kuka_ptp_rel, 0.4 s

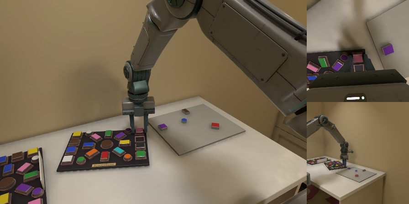R joints -10 54 -5 83 7 44 23, 651 66 25, -1 1 -100, -37 -93 0, 35. Torso joints 538. Base. Camera 31 319 469, 80 -40 -45, -45 -89 -1

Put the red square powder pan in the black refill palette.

PTP_REL {A1 0.13, A2 -1.59, A3 -0.12, A4 0.39, A5 -0.14, A6 1.20, A7 -0.12}
